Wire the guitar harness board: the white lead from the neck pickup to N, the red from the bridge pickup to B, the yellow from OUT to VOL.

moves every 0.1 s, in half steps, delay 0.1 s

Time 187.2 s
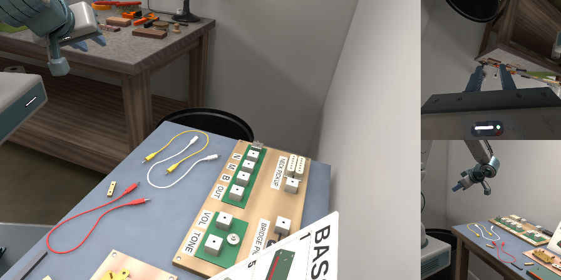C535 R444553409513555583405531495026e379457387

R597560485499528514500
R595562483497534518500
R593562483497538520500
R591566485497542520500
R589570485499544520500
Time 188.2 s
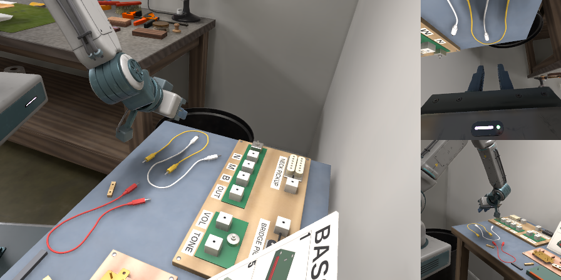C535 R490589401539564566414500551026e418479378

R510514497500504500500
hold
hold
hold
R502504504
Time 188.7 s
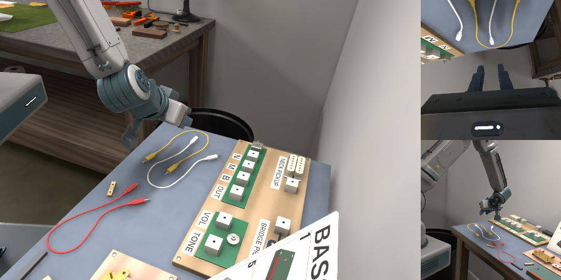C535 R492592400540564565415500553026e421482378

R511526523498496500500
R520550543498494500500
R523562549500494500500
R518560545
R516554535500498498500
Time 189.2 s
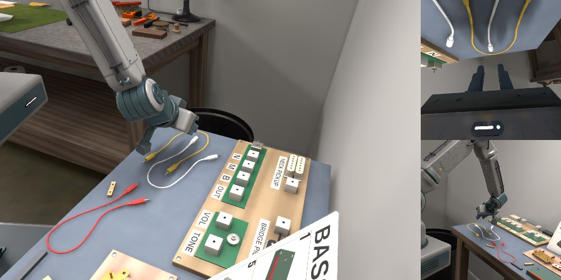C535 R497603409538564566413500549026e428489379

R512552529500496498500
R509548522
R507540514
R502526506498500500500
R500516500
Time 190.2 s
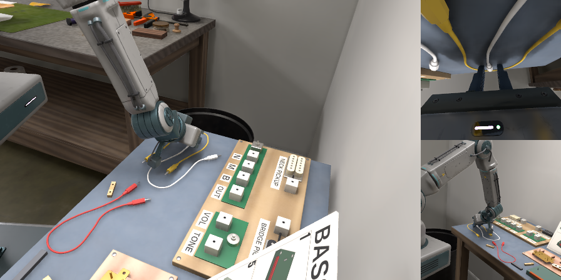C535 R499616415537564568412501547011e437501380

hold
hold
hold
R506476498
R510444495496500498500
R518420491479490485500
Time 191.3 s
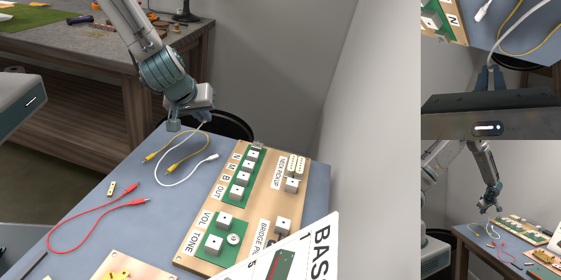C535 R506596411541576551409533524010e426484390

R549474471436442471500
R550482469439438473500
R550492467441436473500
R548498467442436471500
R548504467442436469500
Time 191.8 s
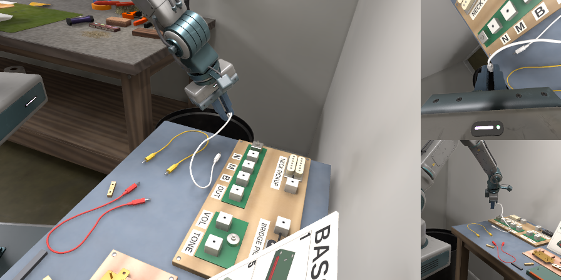C535 R521589402545587521433548444010e426484400

R548512467442438469500
R546526470438440469500
R545534472438448471500
R531542480453464480500
R517544489471480489500
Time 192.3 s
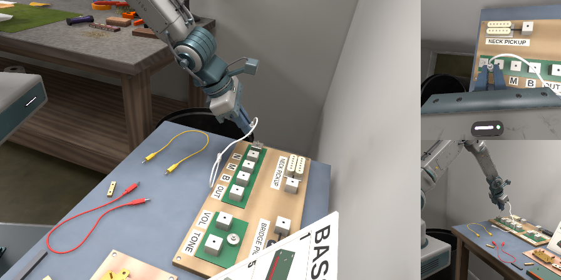C535 R534594393561579503488513402010e431490396

R506528496488492495500
R500510498
hold
hold
hold
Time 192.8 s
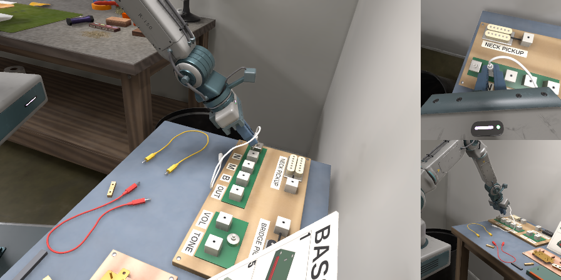C535 R536600392565576498498500400010e434495395

R502502498
R504506496
R502510496
R500510498
R498508500
R500506500
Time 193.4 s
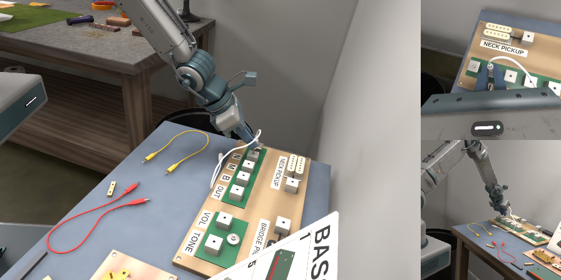C535 R536601391564576498497500400010e435496394

R502504500
R502504500
hold
R498504502
R500506500
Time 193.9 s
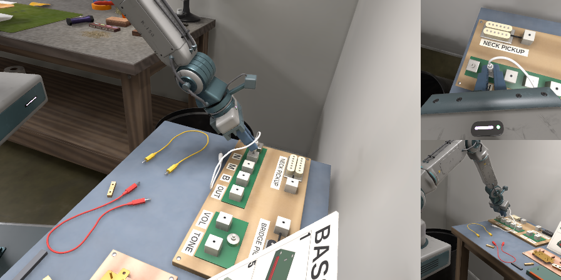C535 R536603391565576498497500400010e436497394

R500508498
R500512498
R500516500
R500514500500500502500
R500510500
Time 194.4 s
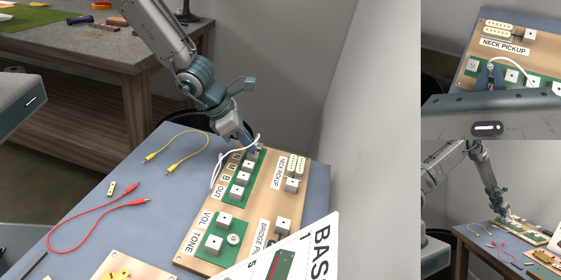C535 R536604391565576498497500400010e436498393

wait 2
R500514500
R502520500500500504500
R500522500500500506500
R500524500
R500522500
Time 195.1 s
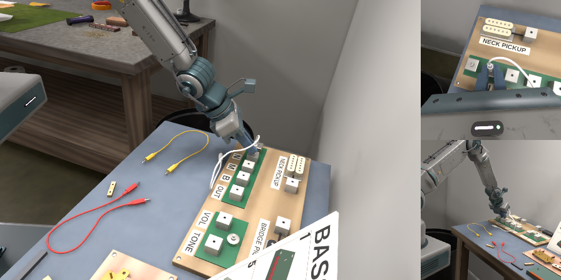C535 R536606391564577498497500400010e437499394

R502522500500500502500
R502514500
R500506500500500502500
R500500500
R500498500
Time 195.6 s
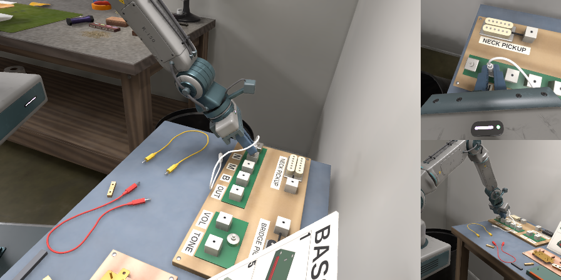C535 R536606391565576498497500400010e437499393

R500496500
hold
hold
hold
hold
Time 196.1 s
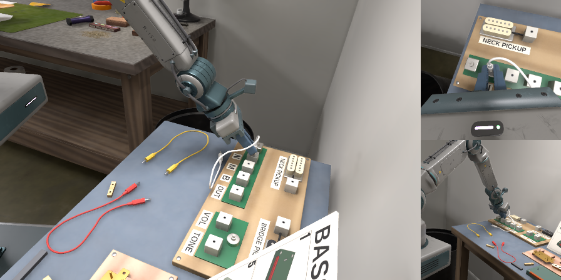C535 R536606391564577498497500400010e437499394

hold
hold
hold
hold
hold
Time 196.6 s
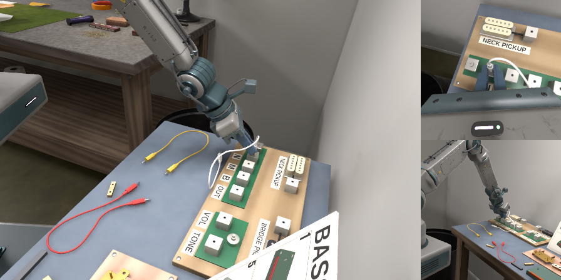C535 R536606391564577498497500400010e437499394

hold
hold
hold
hold
R500496500500500498516
hold
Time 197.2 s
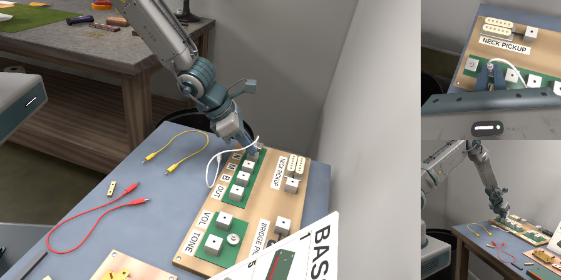C535 R536606391564577498497500400010e437499394

hold
hold
R490492499
R472470499
R456446500514506507500
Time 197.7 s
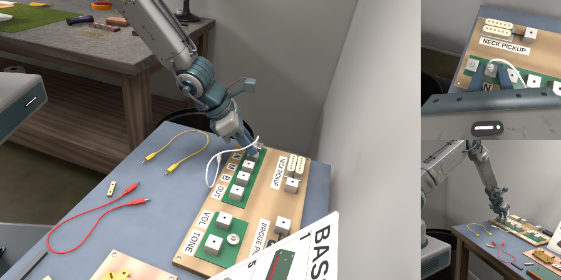C535 R536605391564576498497500400026e436497393

R444434503539520520500
R446438501558536531500e457450482
R456452502564546541500e476472503
R466470506564552545500e495494510
R474484503561558547500
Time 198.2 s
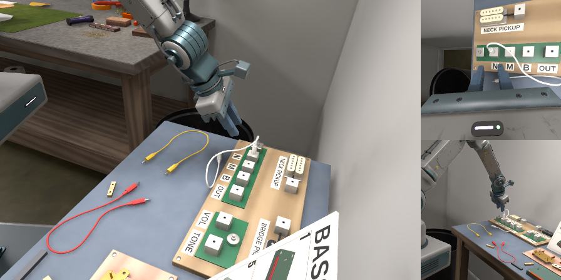C535 R523590391550585515471532410026e426485390

R478496501559560549500
R482506501559560549500
R486520499557558551500
R488532499557554555500
R490546503555548559500
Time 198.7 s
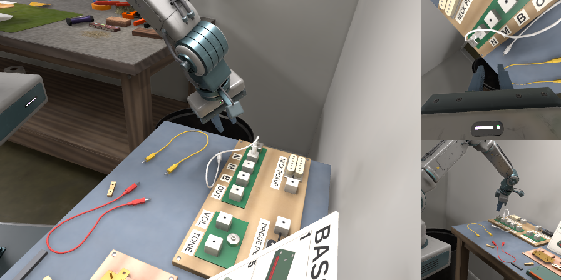C535 R517589392527586543417543465026e431491387

R492564502551540563500
R494570504539528554500
R498566506522516535500
R498546506509506516500
hold
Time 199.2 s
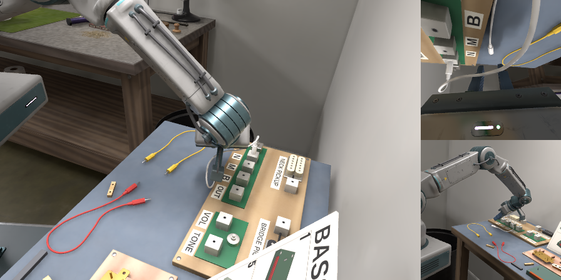C535 R516605393506572570400502506026e443515377

R500504500
R500500500500500500500
R500500500
hold
R498508504500500500497
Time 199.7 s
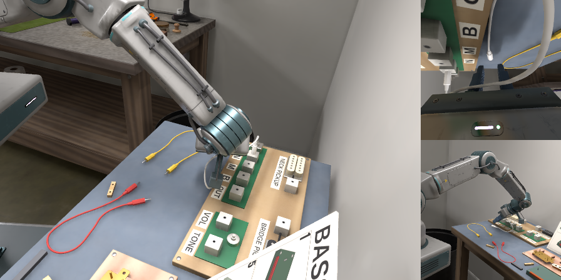C535 R516608393504571571400500506026e444518377

R497526512500498498500
R497536516
R499536514500498500500
R500526508
R500518504
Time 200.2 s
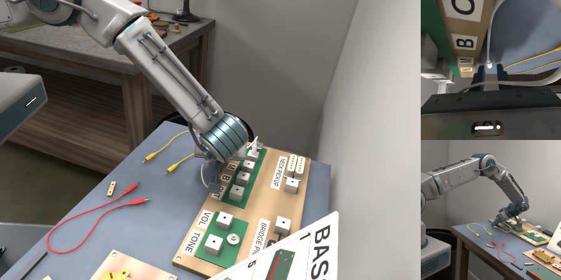C535 R515614396504571571400501505023e445522378

R500508502
hold
R500508500
R500508500500500500477
hold
R500508500498500500500
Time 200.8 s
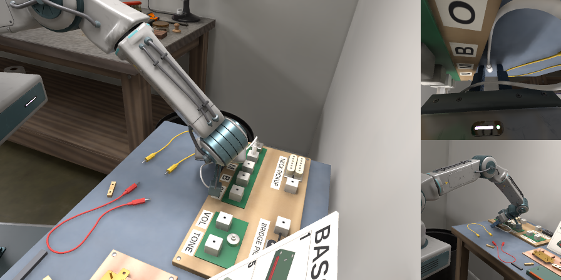C535 R515616396504570571400501505017e446523377

hold
hold
hold
R504478498
R508448494496498500500
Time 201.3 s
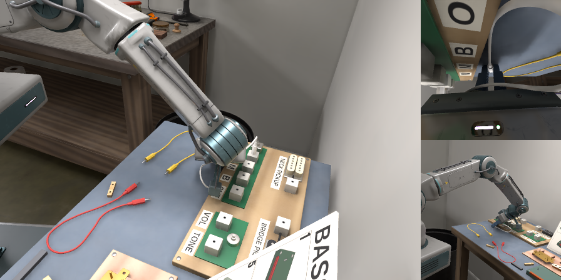C535 R515616396504570571400501505009e446523377

R519422487480486499500
R531420478462474498500
R541432474446464495500
R544446470435458489500
R546458468433452483500
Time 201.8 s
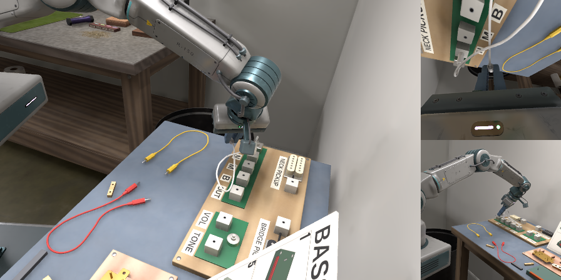C535 R522597391494589545401501484009e445518385

R548466465433450477500
R550474463436448471500
R552478461440446465500
R554486459446442461500
R556490457452438456500
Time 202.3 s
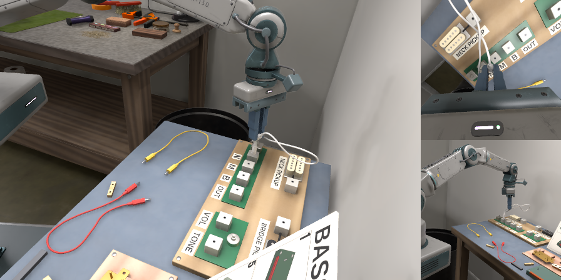C535 R536590381511599488421501439009e445516402

R558498453462436454500
R560508453470434454500
R558526455478434455500
R554538461484438459500
R539542472492456470500
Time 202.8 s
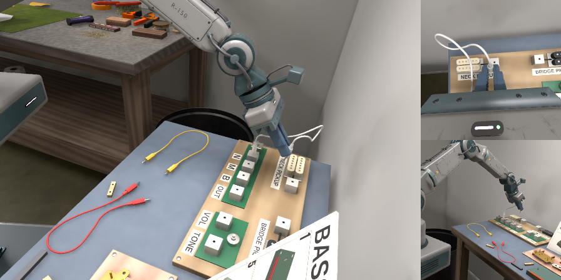C535 R551592370559579481469500405009e441506402

R521542481497476482500
R510530493500488492500
hold
hold
hold
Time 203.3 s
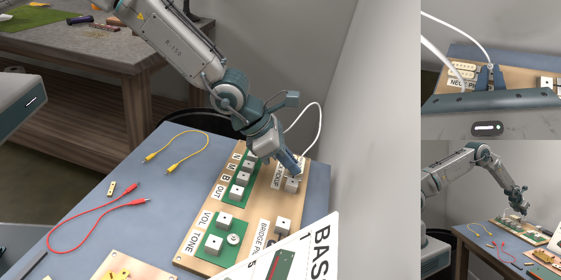C535 R556599366570571490486500401009e442510384

hold
hold
R496508498
R494516500
R496514500
R498508500
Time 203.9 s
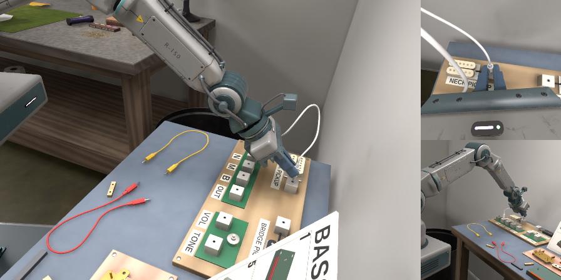C535 R555601366570571490486500401009e442511384

R500506498
R502504498
R502504500
R500504502
R500506500
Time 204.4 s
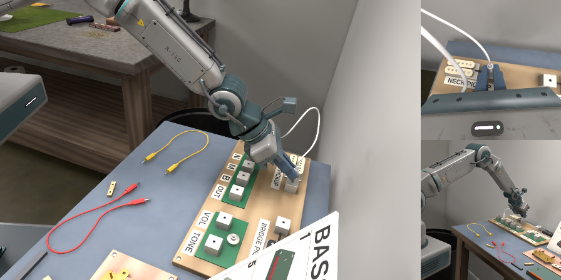C535 R555603366570571490486500401009e443512384

R500508498
R500512498
R500516500
hold
hold
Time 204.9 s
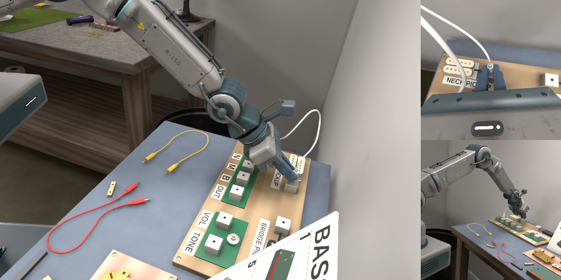C535 R555604366570571490486500401009e443513384

R502518500
R502524500500500504500
R502528500500500506500
R500530500500500508500
R502532500500500504500
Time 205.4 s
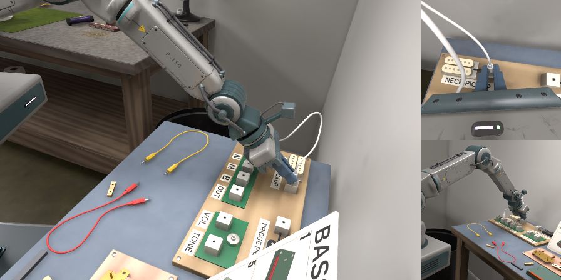C535 R555605366570571490486500401009e444514384

R502536500500500502500
R502536500500500506500
R500534500503500510500
R500520500502500506500
R500508500500500500500
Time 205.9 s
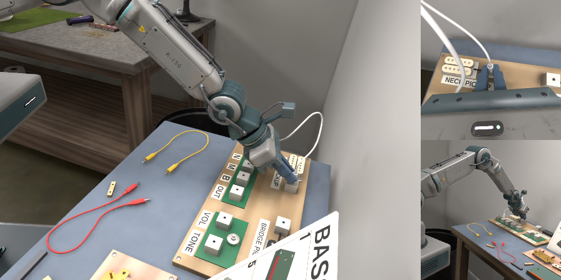C535 R555605366570571490486500401010e444514384

R500502500
R500498500
R500496500
hold
hold
R500496500500500498517
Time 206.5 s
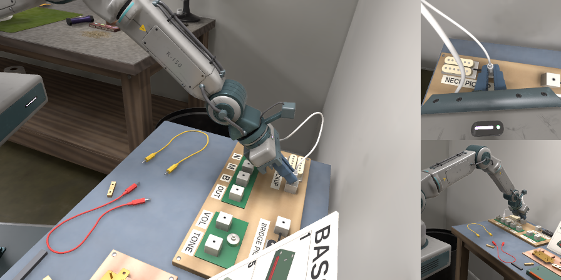C535 R555605366570571490486500401010e443513384

hold
hold
hold
R488492501
R468476502
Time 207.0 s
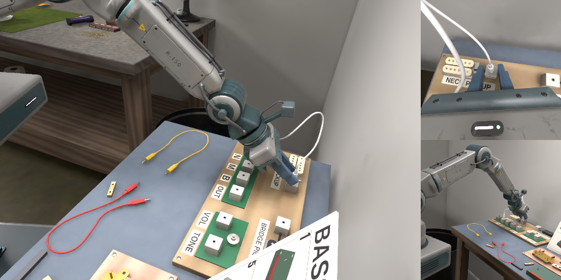C535 R555605366570571490486500401027e443513384

R442458499508506502500
R418450498522518507500
R406450495539532512500
R402458493549542515500
R403468491553550517500
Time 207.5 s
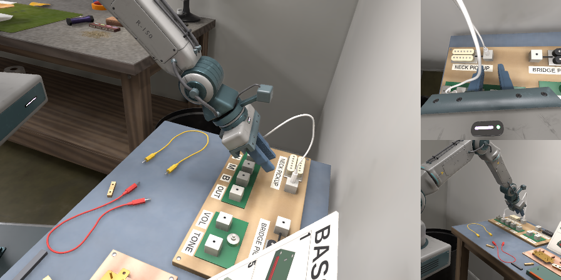C535 R539595366566575492473514405027e433495381

R405476489555556519500e450442499
R407480489555562521500e456450506
R411484489553564519500e458458506
R413492484551568517500e460464502
R415496484551570513500e460466496
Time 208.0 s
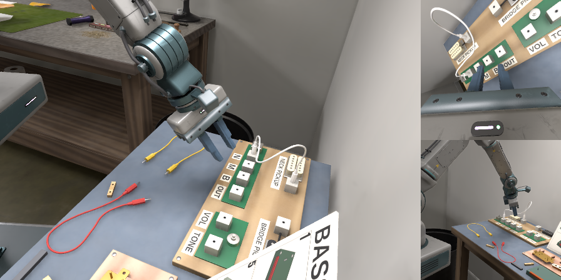C535 R513588364552585501428545448027e419480379

R417500484549570512500e459470488
R417504484548570508500
R419510482550570505500
R423514482550570503500
R427520482552568501500
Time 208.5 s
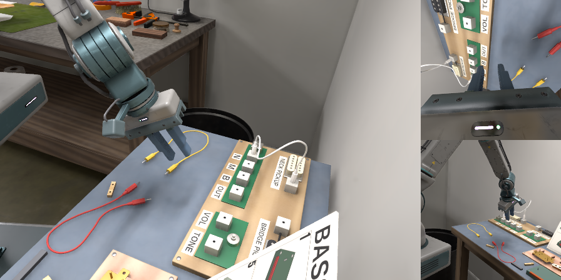C535 R491588360549587510414545525027e407472373

R429528484556564499500e458504426
R431538484558562499500
R439552485560558501500
R455558490550546499500
R478556493532530500500
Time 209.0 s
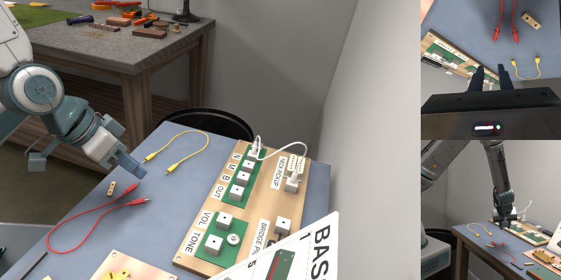C535 R472597355558578522449515585027e398474355

R492542498516516501500
R498520500
R498504500502500500500
hold
hold
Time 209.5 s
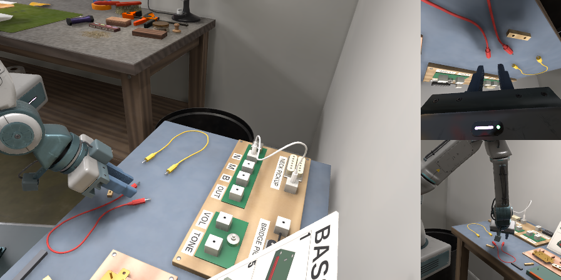C535 R469606354562574525462500593027e401481347

hold
R510520501500502500500
R518540501500504500500
R518546501500504500500
R510538501
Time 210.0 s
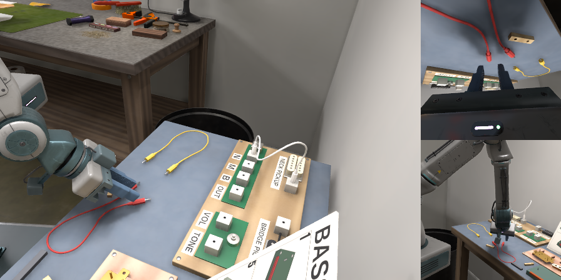C535 R470609355562574525463500593027e405484346

R504526502
R502516500
R500506500
hold
hold
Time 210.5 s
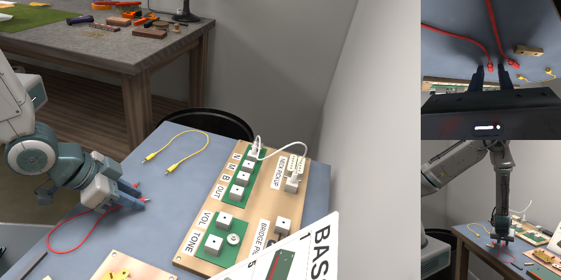C535 R472616355563574524464500593026e409489345

R500504500500502500474
hold
R500504500500500502500
hold
hold
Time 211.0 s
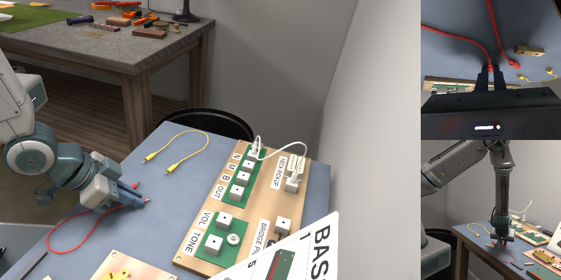C535 R473616354563574523465501594010e409489345

hold
R504474502
R512444503496496500500
R530422508478480499500
R547420516458464500500e477444557
